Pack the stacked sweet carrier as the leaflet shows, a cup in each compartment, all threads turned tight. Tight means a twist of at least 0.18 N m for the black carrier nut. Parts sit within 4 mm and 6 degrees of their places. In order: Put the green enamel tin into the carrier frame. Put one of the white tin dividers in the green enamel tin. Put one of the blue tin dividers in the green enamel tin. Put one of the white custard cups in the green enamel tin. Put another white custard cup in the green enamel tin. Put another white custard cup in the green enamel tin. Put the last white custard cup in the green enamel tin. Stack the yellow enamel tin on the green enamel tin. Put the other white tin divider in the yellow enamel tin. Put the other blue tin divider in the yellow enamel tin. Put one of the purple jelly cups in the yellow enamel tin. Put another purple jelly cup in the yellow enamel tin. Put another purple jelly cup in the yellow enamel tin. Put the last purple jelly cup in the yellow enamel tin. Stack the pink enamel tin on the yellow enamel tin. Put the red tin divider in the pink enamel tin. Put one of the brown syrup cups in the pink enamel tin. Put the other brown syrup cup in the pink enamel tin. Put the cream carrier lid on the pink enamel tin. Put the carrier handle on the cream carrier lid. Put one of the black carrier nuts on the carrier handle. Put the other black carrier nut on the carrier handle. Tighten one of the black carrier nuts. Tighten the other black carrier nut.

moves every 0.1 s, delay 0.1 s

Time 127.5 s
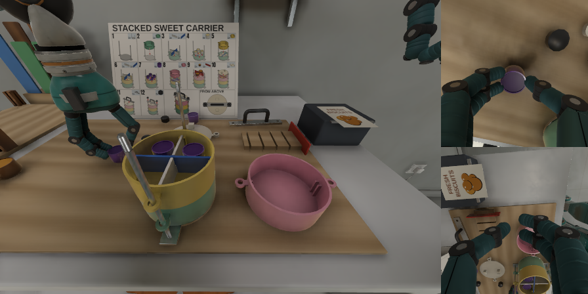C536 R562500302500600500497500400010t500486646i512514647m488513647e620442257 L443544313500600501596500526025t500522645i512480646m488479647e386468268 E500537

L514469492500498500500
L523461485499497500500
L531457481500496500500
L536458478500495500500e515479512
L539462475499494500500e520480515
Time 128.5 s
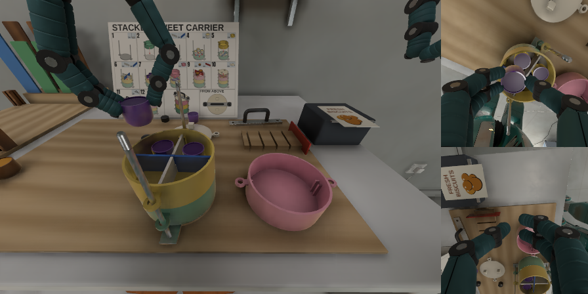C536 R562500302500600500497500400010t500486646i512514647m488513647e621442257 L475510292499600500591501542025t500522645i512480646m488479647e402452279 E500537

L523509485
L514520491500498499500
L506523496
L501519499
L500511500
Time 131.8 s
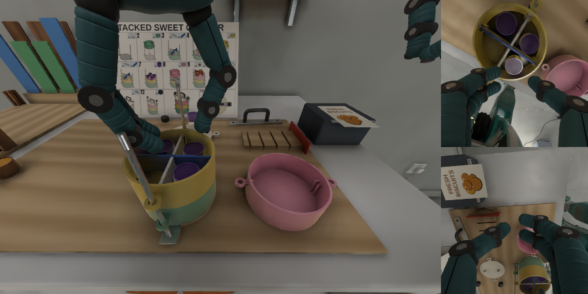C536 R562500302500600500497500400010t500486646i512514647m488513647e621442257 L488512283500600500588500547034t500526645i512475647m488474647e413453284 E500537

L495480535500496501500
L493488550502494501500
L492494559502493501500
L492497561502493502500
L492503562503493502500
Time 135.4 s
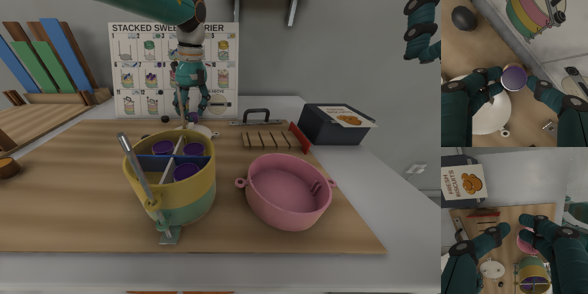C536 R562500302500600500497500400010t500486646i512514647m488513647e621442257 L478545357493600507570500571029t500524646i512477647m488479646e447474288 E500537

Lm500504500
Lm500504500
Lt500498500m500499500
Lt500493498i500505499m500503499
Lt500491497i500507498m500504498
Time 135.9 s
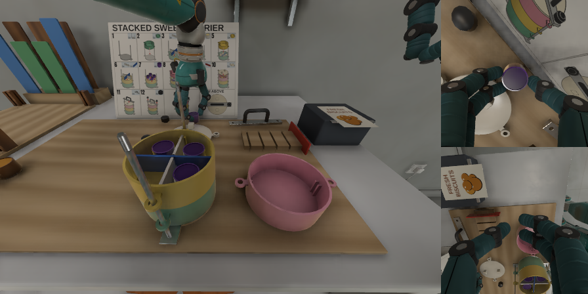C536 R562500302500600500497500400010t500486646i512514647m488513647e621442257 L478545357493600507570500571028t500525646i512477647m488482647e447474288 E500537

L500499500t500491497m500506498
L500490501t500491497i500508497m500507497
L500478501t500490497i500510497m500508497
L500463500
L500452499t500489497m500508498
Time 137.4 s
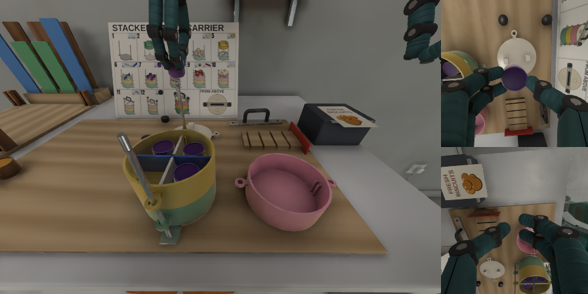C536 R562500302500600500497500400010t500486646i512514647m488513647e621442257 L478503327490600502503499600024t500522645i512479646m488483646e420448285 E500537

L500486454499465500500
L500492454499465500500e484489492
L499503453499466499500e483493493
L499512454499466499500
L499520457498468500500
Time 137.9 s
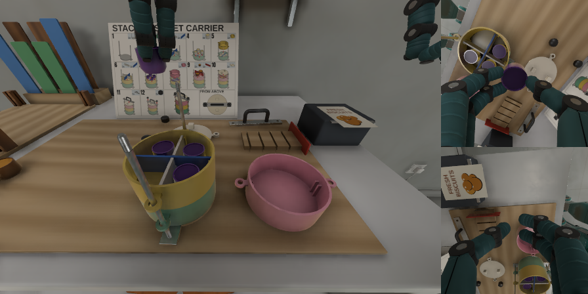C536 R562500302500600500497500400010t500486646i512514647m488513647e620442257 L477499304491600497448498586024t500522645i512479646m488483646e412444282 E500537

L500522463499472500500
L500529472499479499500
L500533482499487499500
L500529492499493500500
L500521498
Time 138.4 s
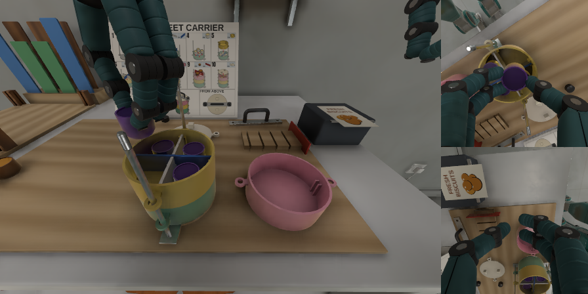C536 R562500302500600500497500400010t500486646i512514647m488513647e621442257 L477513286494600492416500555024t500522645i512479646m488483646e406449281 E500537

L500511500500500500500
hold
hold
L500500500
L500501499
L499505497
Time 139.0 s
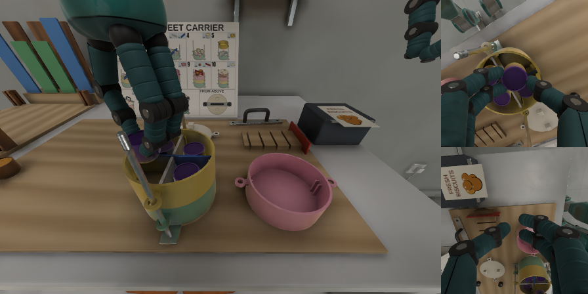C536 R562500302500600500497500400010t500486646i512514647m488513647e621442257 L477519286494599492415500553024t500522645i512479646m488483646e407452281 E500537

L498509494500499499500
L498510495
L499510498
L500509499
L500508500
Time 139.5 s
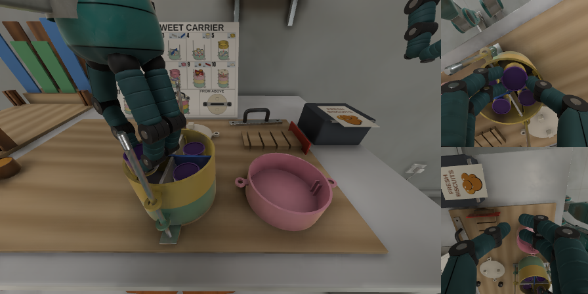C536 R562500302500600500497500400010t500486646i512514647m488513647e621442257 L476524284495600492415500552024t500522645i512479646m488483646e406455281 E500537

L500504500
hold
hold
Lt500492498i500507498m500506498
L500500500t500499500i500501500m500501500
Lt500501500i500498500m500498500
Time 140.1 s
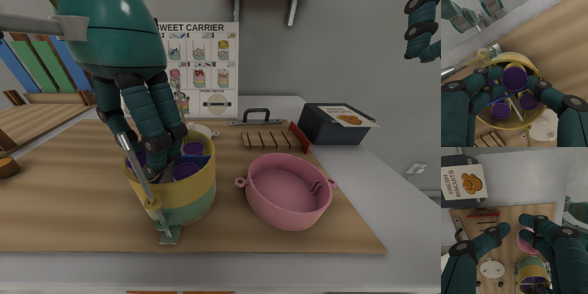C536 R562500302500600500497500400010t500486646i512514647m488513647e621442257 L476525284495600492415500552024t500523645i512478646m488483646e406456281 E500537

Lt500502500i500497500m500497500
Lt500502500i500497500m500497500
hold
Li500499500m500496500
Lm500496500
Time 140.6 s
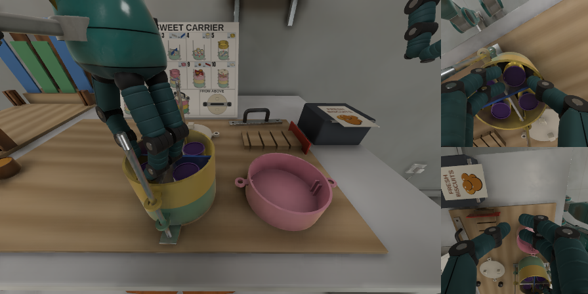C536 R562500302500600500497500400010t500486646i512514647m488513647e621442257 L476525284495600492415500552031t500526646i512475647m488480646e406456281 E500537

L500495500m500496500
L500487500
L500477500
L500467500
L500466500m500499500
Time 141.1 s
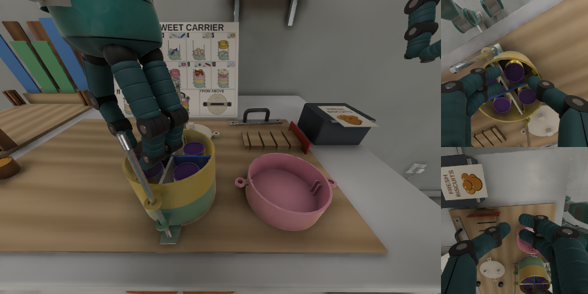C536 R562500302500600500497500400010t500486646i512514647m488513647e621442257 L476520284495600492415500552033t500526646i512475647m488476646e405453281 E500537

L500473500
L500484500
L500493501
hold
hold
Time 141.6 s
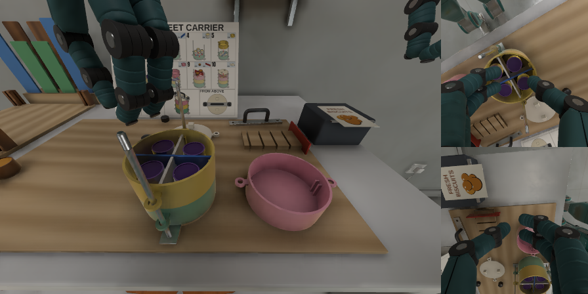C536 R562500302500600500497500400010t500486646i512514647m488513647e621442257 L476508284495600492415500552034t500526646i512475647m488475646e405446280 E500537

hold
L500491500500504500500t500509500i500492500m500492500
L500483500500508500500t500517500i500483500m500484500e502488498
L501483502500514500500t500524500i500476500m500476500
L500489502500522500500t500527500i500473500m500473500
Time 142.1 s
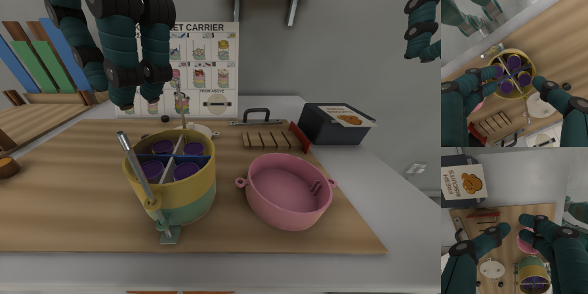C536 R562500302500600500497500400010t500486646i512514647m488513647e621442257 L476503284495600492420500560053t500536646i512465647m488466647e405444279 E500537

L500494503501529499500t500527500i500472500m500475500
L499498504501533499500t500525500i500474500m500473500
L499500503501535499500t500516500i500482499
L500500503501536499500i500490499
L500500504500536499500t500506499
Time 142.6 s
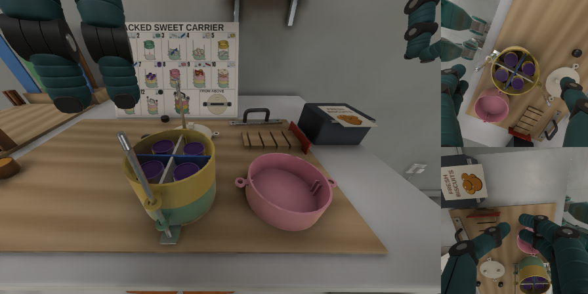C536 R562500302500600500497500400010t500486646i512514647m488513647e621442257 L476501286493600497466500594126t500572646i512428647m488427647e406444280 E500537

L499500504500536499500t500503499
L499501504500536499500
L499501503500536499500
L500501503500536499500
L500503504500535499500
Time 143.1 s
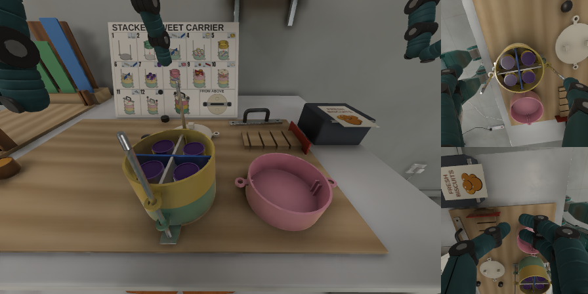C536 R562500302500600500497500400010t500486646i512514647m488513647e621442257 L475501288494600502533500594126t500575645i512426647m488426647e405447280 E500537

L499507504500535499500
L499509504500536499500e496507498
L499511503499536499500e496507498
L499512503499536499500
L499514504499536500500
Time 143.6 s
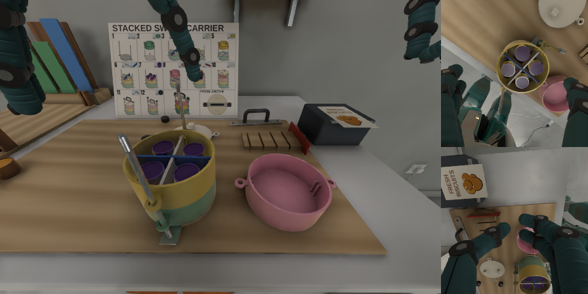C536 R562500302500600500498500400010t500486646i512514647m488513647e621442257 L475506290498600503585500553126t500575645i512426647m488426647e403451279 E500537

L499512505500536500500
L500512504499536500500
L500512503499536500500
L499512503499536500500
L499512504499535500500
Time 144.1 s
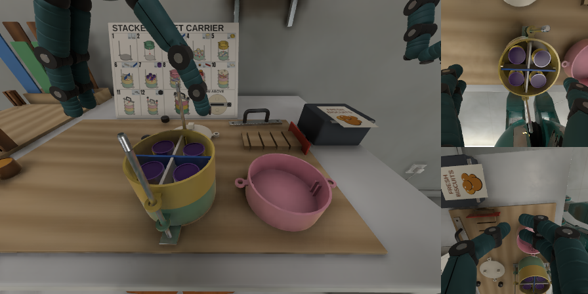C536 R562500302500600500497500400010t500486646i512514647m488513647e620442257 L475513292500600502599500488126t500575645i512426647m488426647e402457279 E500537

L499512504499534500500
L500512503499532500500
L500514503500526500500
L500518502500520500500
L500520501500512500500
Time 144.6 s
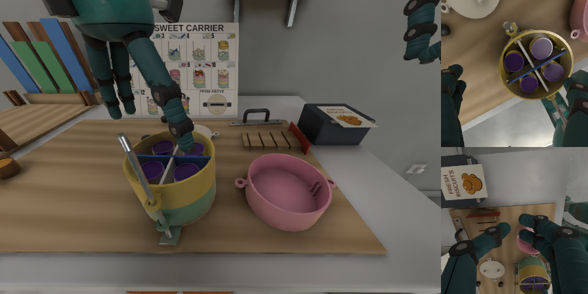C536 R562500302500600500497500400010t500486646i512514647m488513647e620442257 L475520294500600500577500436126t500575645i512426647m488426647e401462279 E500537

L499519501500506500500
L500512500
hold
L500500500500500500500
hold
hold
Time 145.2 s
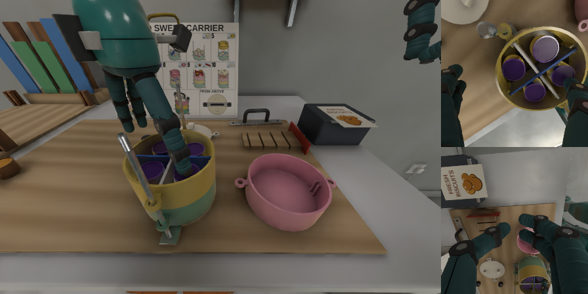C536 R562500302500600500497500400010t500486646i512514647m488513647e620442257 L474526294500600500571500430126t500575645i512426647m488426647e402467279 E500537

hold
L500501500
L500502500
L500503499
L500503500
L500503500
L500503500
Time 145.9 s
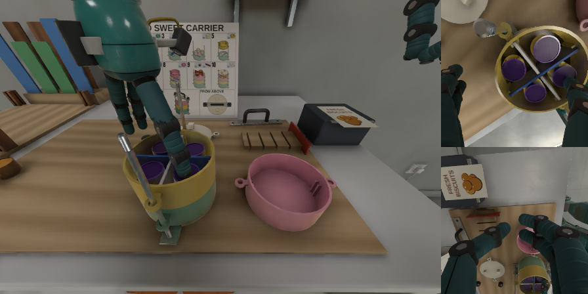C536 R562500302500600500497500400010t500486646i512514647m488513647e620442257 L474527294500600500571500430126t500575645i512426647m488426647e401467279 E500537

L500503500
L500503500
L500499500
hold
Lt500499501
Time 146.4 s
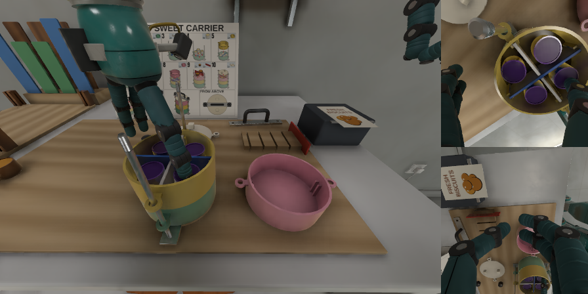C536 R562500302500600500497500400010t500486646i512514647m488513647e620442257 L474528294501600500571499430126t500576645i512426647m488426647e401468279 E500537

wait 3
L500501500
L500501501
Lt500499500
L500501502
hold
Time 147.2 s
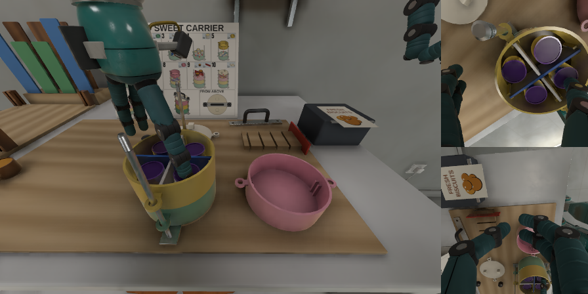C536 R562500302500600500497500400010t500486646i512514647m488513647e621442257 L474528295500600500571499430126t500576646i512426647m488426647e401468279 E500537

L500500502
hold
hold
L500497500
L500493500
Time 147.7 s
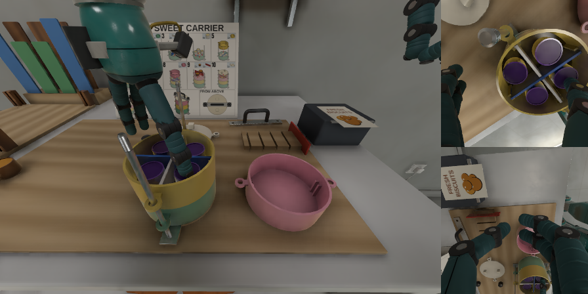C536 R562500302500600500497500400010t500486646i512514647m488513647e620442257 L475528295500600500571500430126t500575645i512426647m488426647e402468279 E500537

L500484500
L500479500
L500485500
L500495500t500501500
hold
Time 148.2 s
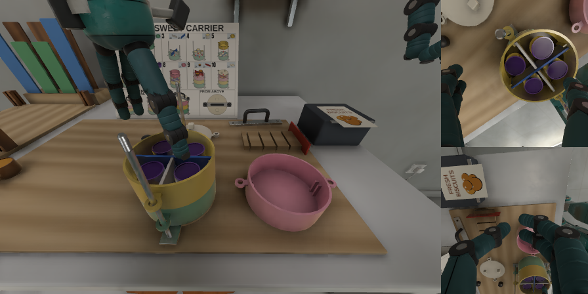C536 R562500302500600500497500400010t500486646i512514647m488513647e620442257 L474521295500600500571500430126t500575646i512426647m488426647e402464279 E500537

L500500500
L501500502500501500500
L504500510500506500500
L508502519500512500500
L511505527500518500500t500499500
L513508532500521500500
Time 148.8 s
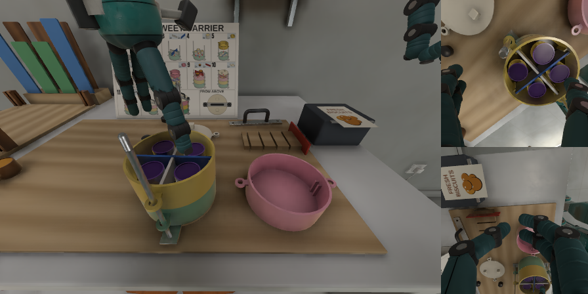C536 R562500302500600500497500400010t500486646i512514647m488513647e621442257 L477521301500600500562500421126t500576646i512426647m488426647e406464282 E500537

L510511526501517500500
L506513515501511500500
L502509506
hold
L500500500
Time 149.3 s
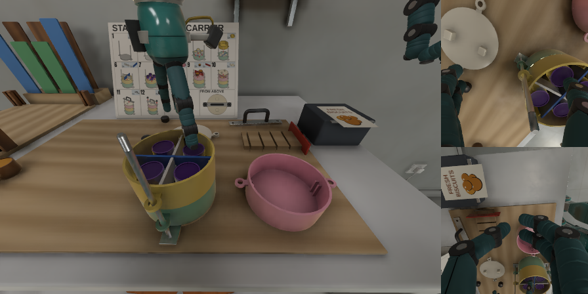C536 R562500302500600500498500400010t500486646i512514647m488513647e620442257 L481526310500600500543500410126t500575646i512426647m488426647e411467284 E500537

hold
L500501500
hold
L500502500
L500503500
L500503500
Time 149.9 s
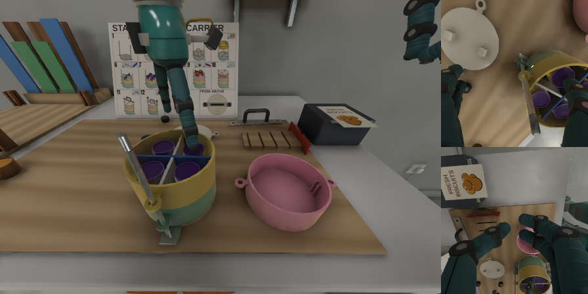C536 R562500302500600500497500400010t500486646i512514647m488513647e621442257 L481527311500600500543500410126t500575646i512426647m488426647e411467284 E500537

L500503500
L500503500
L500503500
L500503500
L500499500
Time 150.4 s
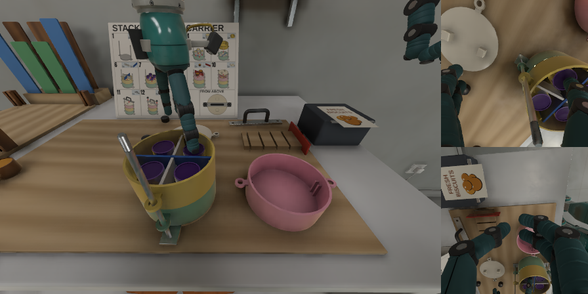C536 R562500302500600500497500400010t500486646i512514647m488513647e621442257 L481528311500600500543500410126t500575645i512426647m488426647e411468283 E500537

L500499500
hold
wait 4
L500500501
hold
L499501502
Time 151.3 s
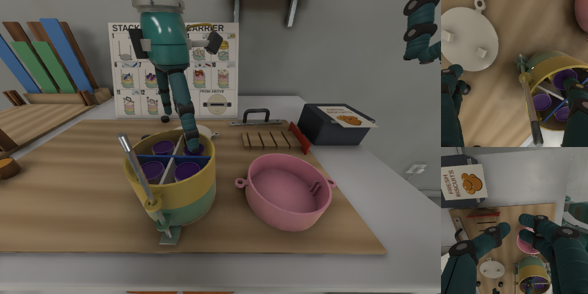C536 R562500302500600500497500400010t500486646i512514647m488513647e620442257 L481528311500600500543500410126t500575645i512426647m488426647e411468284 E500537

L499501502
hold
L500500501
hold
L500497501
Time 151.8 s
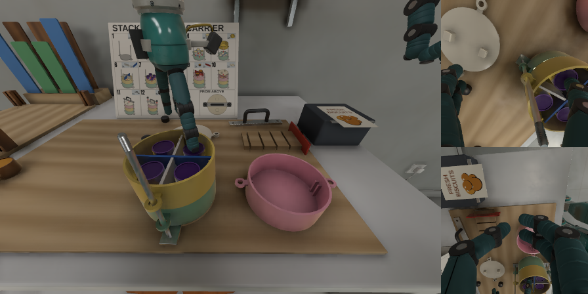C536 R562500302500600500497500400010t500486646i512514647m488513647e620442257 L480528311500600500543500410126t500576645i512426647m488426647e411468284 E500537

L500493500
L500484500
L500478500
L500484500
hold
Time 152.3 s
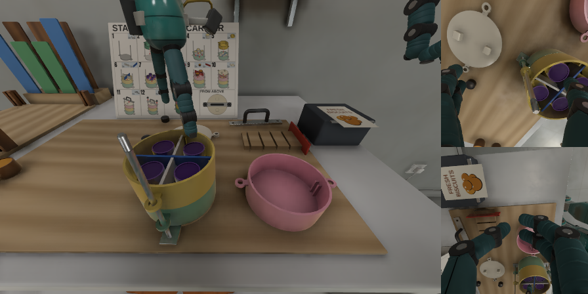C536 R562500302500600500497500400010t500486646i512514647m488513647e621442257 L480521312500600500543500410126t500575645i512426647m488426647e411465284 E500537

hold
hold
L509499496
L519498491
L531499485
L540501481500499500500
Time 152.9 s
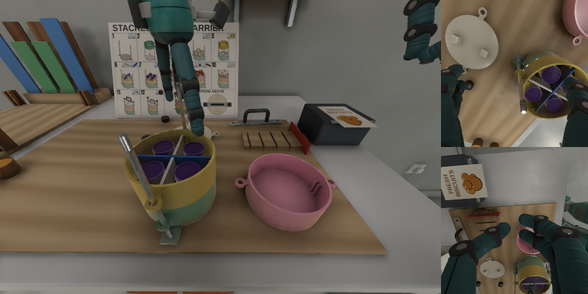C536 R562500302500600500497500400010t500486646i512514647m488513647e621442257 L484520310500600500543500410126t500575645i512426647m488426647e414464285 E500537

L547504477500498500500
L550507476
L550509475500499500500
L549509476500499500500
L543511479500499500500
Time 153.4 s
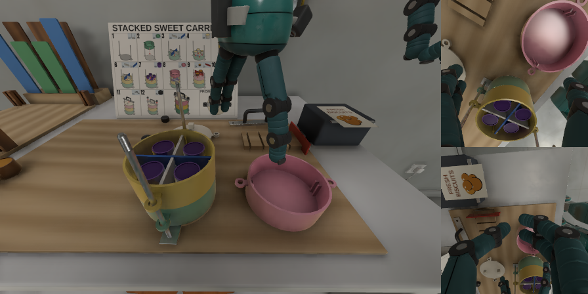C536 R562500302500600500497500400010t500486646i512514647m488513647e620442257 L509523298500600500545500411126t500575645i512426647m488426647e435466289 E500537

L534513483
L523512489500499499500
L514511493
L506507496
hold
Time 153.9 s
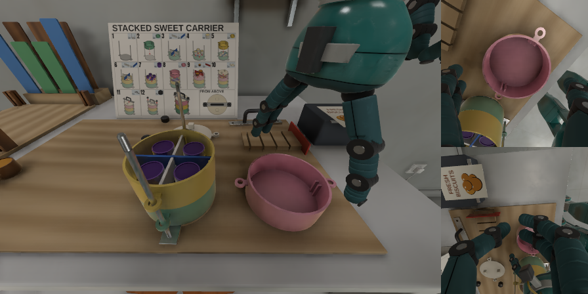C537 R560501301500600500497500400010t500486646i512514647m488513647e618443256 L524530289500600500546500411126t500575645i512426647m488426647e449470287 E500537

hold
L497507499
L495514498
L496519498
L498520499
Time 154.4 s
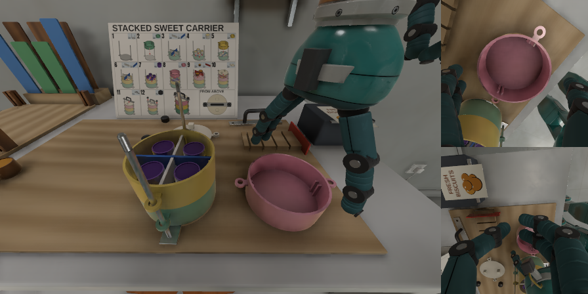C536 R562500302500600500497500400010t500486646i512514647m488513647e620442257 L525533289500600500546500411126t500575645i512426647m488426647e451471288 E500537

L499518499
L500514499
L500508500
hold
hold
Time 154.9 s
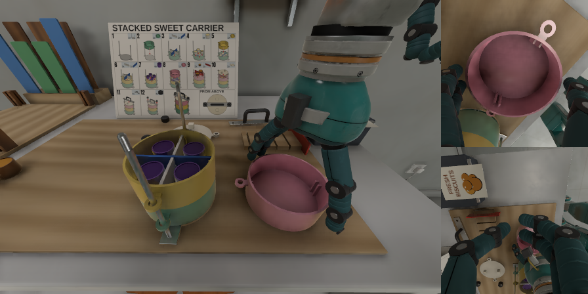C536 R562500302500600500497500400010t500486646i512514647m488513647e620442257 L525541288500600500546500411126t500575645i512426647m488426647e451476287 E500537

hold
Lt500495500i500505500m500505500
hold
Lt500495500i500505500
Lt500496500i500504500m500503500
Lt500496500i500505500m500504500
hold
Lt500500499i500501500m500503500
Lt500498501i500502501m500501500
Lt500490503i500508502m500506502
Lt500482504i500513503m500511503
L500495500501499500500t500481503i500515502m500514502
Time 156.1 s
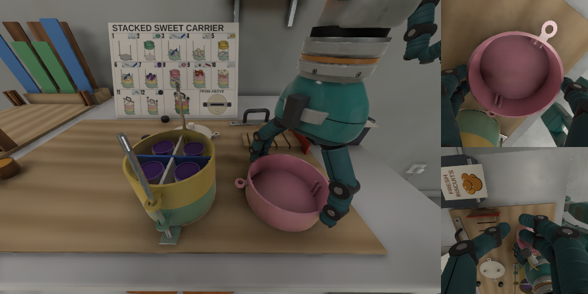C536 R562500302500600500497500400010t500486646i512514647m488513647e620442257 L525541289500600500546500411115t500567646i512435647m488435647e450476287 E500537

L498486500501498500500t500481502i500516502m500515502
L495473500500495500500
L490461501499490500500m500514502
L485453501500484500500
L479451501500478500500
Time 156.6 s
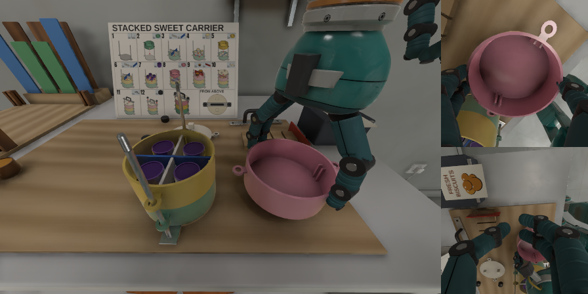C536 R562500302500600500498500400010t500486646i512514647m488513647e620442257 L522530289500600500554500416112t500565646i512436647m488436647e448470288 E500537

L474456501499473500500
L470464501499470501500
L469472502500468501500
L469477502500467500500
L469479501499468500500
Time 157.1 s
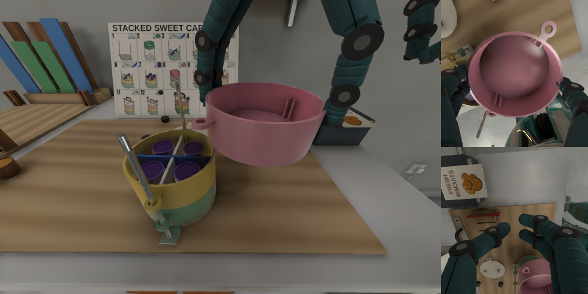C536 R562500302500600500497500400010t500486646i512514647m488513647e621442257 L508508289500600501588500453112t500565646i512435647m488436647e434458289 E500537

L469480501499468500500
L469481501500468501500
L470481501500468501500
L473486501500471500500
L476493501500476500500
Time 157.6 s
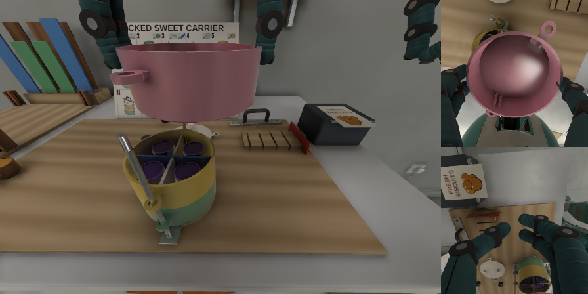C536 R562500302500600500497500400010t500486646i512514647m488513647e621442257 L491497290500600500599500512112t500565646i512435647m488436647e418452285 E500537

L482504501499481500500
L488515501499487500500
L493521500500492501500
L497520500
L499514500
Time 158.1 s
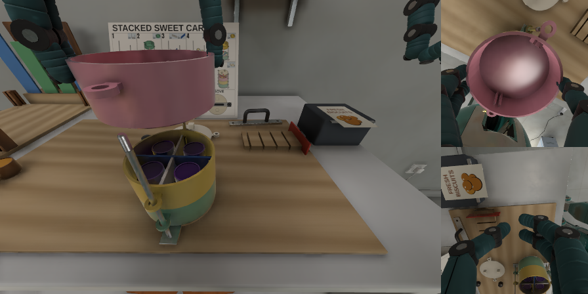C536 R562500302500600500497500400010t500486646i512514647m488513647e621442257 L482502290500600500590500544112t500565646i512435647m488436647e409454282 E500537

hold
hold
hold
L501501500500500499500
L501503499
